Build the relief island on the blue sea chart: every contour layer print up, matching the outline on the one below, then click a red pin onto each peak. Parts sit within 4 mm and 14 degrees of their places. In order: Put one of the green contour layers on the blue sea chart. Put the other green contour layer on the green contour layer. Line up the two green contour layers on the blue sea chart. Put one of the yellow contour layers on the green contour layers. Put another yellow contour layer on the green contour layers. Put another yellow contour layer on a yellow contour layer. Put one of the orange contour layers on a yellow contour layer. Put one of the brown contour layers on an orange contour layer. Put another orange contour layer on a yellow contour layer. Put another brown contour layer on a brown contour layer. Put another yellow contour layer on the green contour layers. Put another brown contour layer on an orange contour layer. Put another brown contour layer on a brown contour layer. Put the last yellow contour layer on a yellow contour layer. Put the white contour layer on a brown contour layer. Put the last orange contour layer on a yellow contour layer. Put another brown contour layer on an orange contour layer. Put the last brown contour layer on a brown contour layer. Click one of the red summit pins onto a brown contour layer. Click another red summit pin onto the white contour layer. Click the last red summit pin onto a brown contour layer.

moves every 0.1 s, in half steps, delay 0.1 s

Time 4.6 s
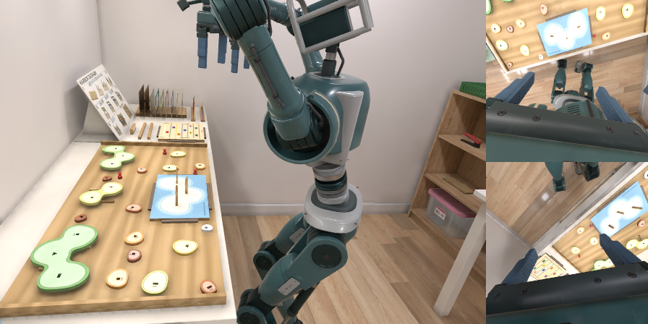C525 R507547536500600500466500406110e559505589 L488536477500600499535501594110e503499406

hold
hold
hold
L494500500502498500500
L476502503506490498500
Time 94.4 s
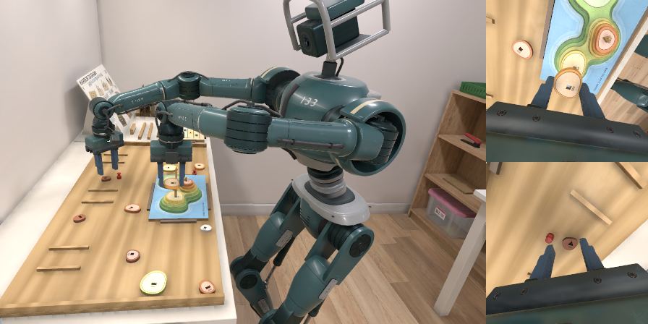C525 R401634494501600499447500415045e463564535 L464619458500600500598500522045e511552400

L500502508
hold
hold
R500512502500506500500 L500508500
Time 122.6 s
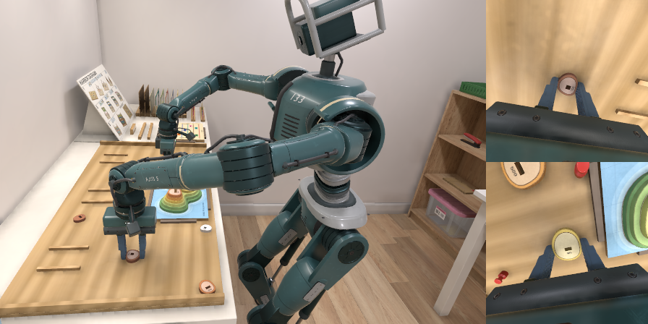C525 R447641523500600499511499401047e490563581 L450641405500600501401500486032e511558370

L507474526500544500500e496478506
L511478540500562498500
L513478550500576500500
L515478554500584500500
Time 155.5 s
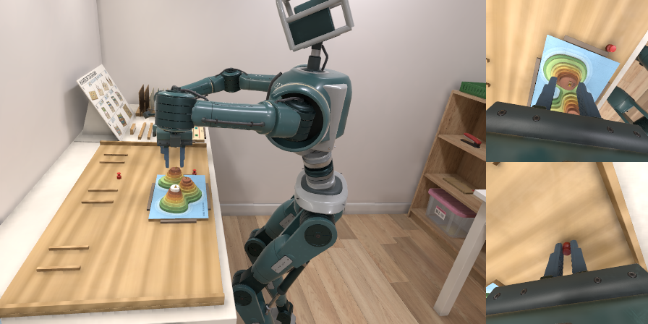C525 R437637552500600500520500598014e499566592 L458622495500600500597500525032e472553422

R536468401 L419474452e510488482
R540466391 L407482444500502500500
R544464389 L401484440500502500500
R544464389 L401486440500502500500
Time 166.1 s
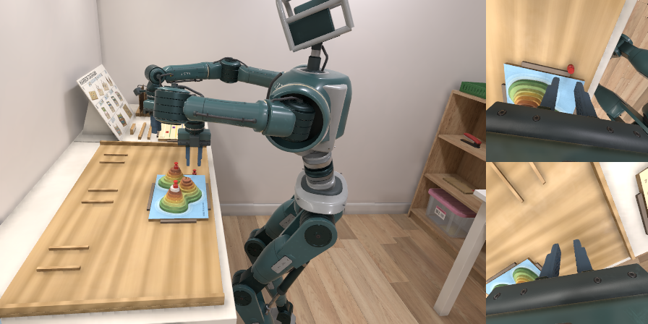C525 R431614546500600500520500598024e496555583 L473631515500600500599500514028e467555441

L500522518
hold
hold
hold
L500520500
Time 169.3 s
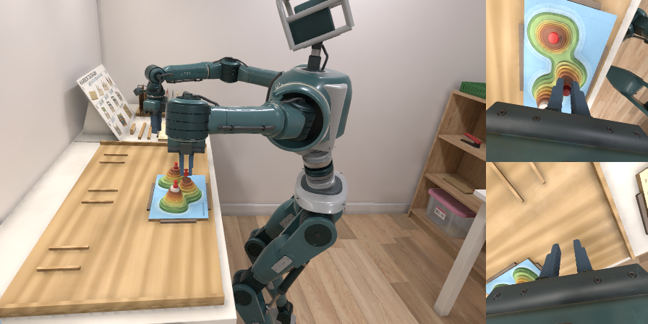C525 R431614546500600500520500598024e496555583 L471622480500600500599500513014e481552406

L500508500
L500514500
L500516500
L500516498
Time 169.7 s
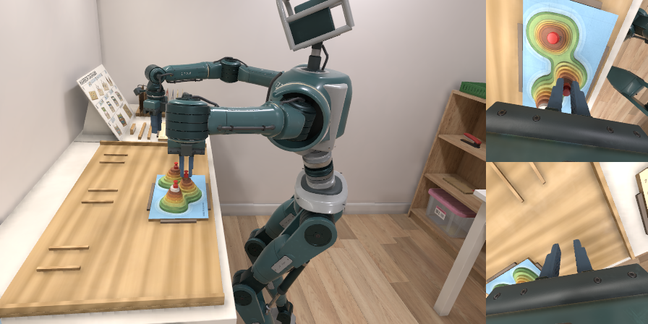C525 R431614546500600500520500598024e496555583 L471623480500600500599500513014e481553407

L500518498
L500520498
hold
hold
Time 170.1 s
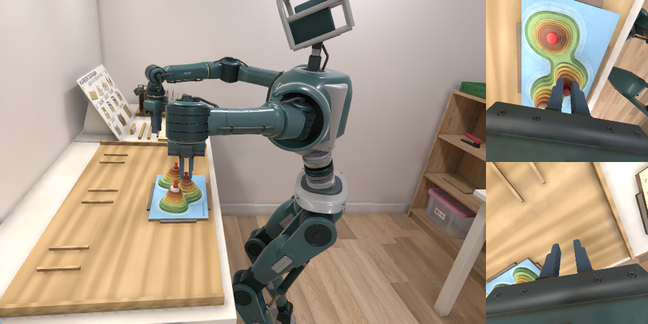C525 R431614546500600500520500598024e496555583 L471624480500600500599500513014e481553407

L500508498
L500502498500500498510
hold
hold
hold
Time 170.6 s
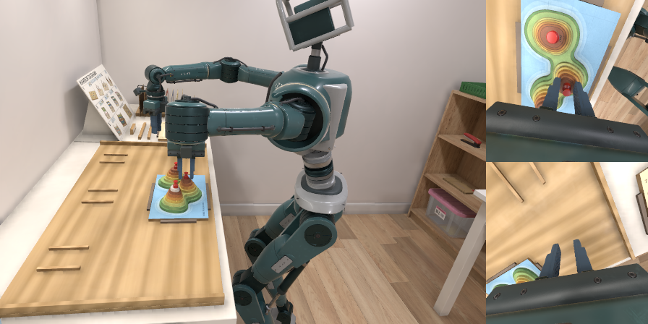C525 R431614546500600500520500598024e496555583 L471625480501600500599499513024e481554406

L500496502
L498480500
L500462496500500502526
L505456472
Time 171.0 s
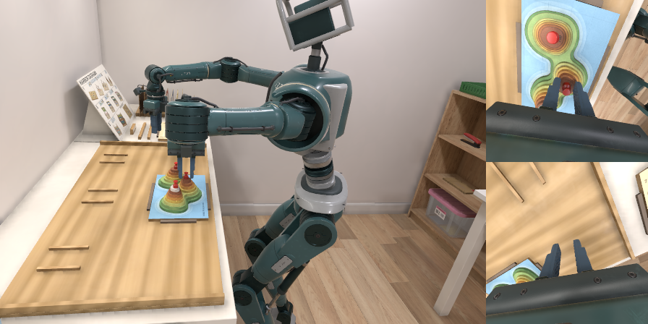C525 R431614546500600500520500598024e496555583 L471623480500600500599500513024e481553406

L511458444
L518468414
L522478395
L524482387
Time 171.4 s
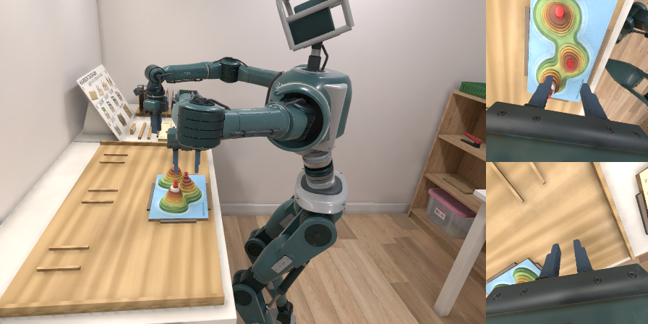C525 R431614546500600500520500598024e496555583 L473614469499600501599501514050e491552395

L521482385
L521484385
L522484389
L520486398
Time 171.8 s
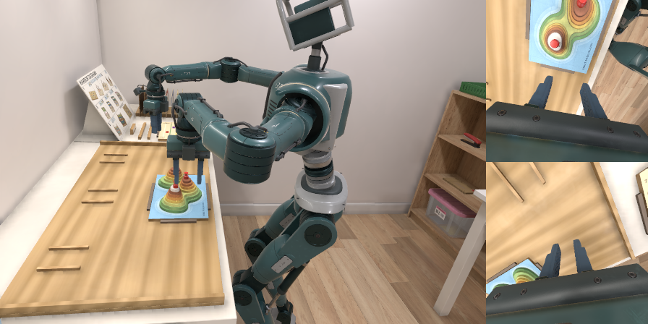C525 R431614546500600500520500598024e496555583 L477610445499600501599501514050e516559379

L518488408e592538482
L514490426e566534493
L509492448e542524497
L505496472498500498500
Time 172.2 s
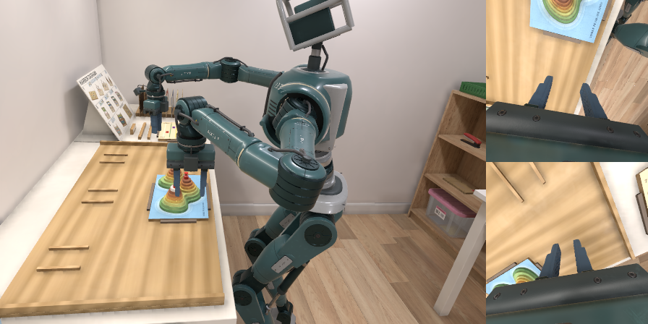C525 R431614546500600500520500598024e496555583 L481607425499600501599501514050e536567375

hold
hold
hold
hold
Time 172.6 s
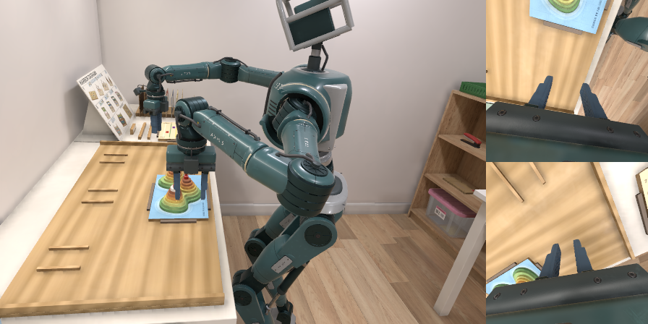C525 R431614546500600500520500598024e496555583 L482607422499600500599501514050e538568374

hold
hold
hold
hold
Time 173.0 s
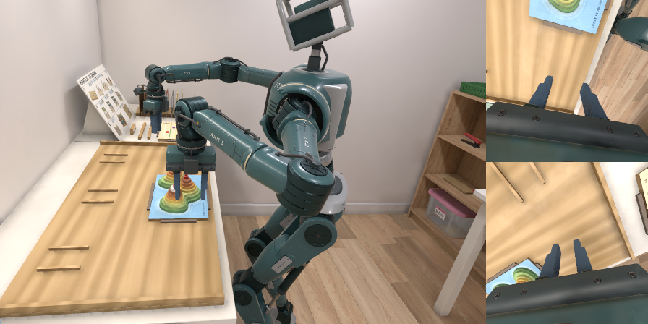C525 R431614546500600500520500598024e496555583 L482607422500600500599500514050e538568374

hold
hold
hold
hold
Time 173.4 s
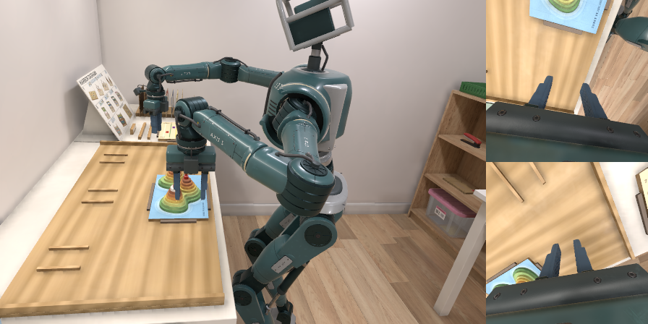C525 R431614546500600500520500598024e496555583 L482607422500600500599500514050e538568374

done
